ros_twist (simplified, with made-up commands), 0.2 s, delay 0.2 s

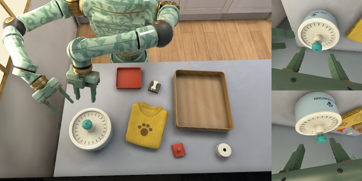R 646 -143 194, 41 67 -62, -85 52 0, 60. L 610 -45 249, 48 -1 -88, 3 100 0, 55. Base. Camera 861 208 937, -41 -8 -91, -16 99 -1

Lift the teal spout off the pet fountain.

right_twist: {linear: {x: 0.046, y: 0.121, z: -0.089}, angular: {x: 0.00, y: 0.00, z: 0.00}}
right_gripper: {position: 0.060}
left_twist: {linear: {x: 0.133, y: 0.015, z: -0.097}, angular: {x: 0.00, y: 0.00, z: 0.00}}
left_gripper: {position: 0.055}
cmd_vel: {linear: {x: 0.000, y: 0.000}, angular: {z: 0.00}}
